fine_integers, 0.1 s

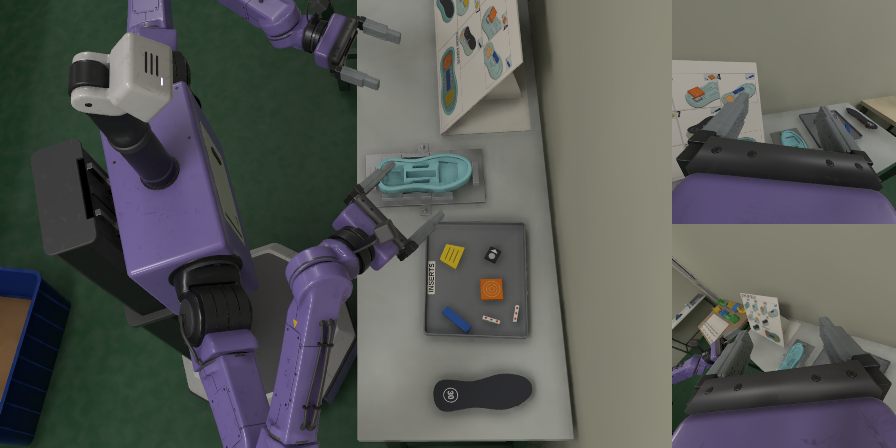R 423 -208 1234, 79 52 -33, 43 -85 -30, 94. L 483 142 1077, 76 -65 -11, -65 -76 -4, 94. Base. Camera 315 -665 2267, -1 40 -92, 95 -28 -13
42296,-20777,123432,-22016,-2813,-14076,9400,48304,14249,107740,19171,-7565,17499,9400,0,0,0

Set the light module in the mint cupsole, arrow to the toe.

47133,-21252,119230,-23047,-3751,-13536,9400,48323,14253,107731,19168,-7567,17498,9400,-29,0,-6
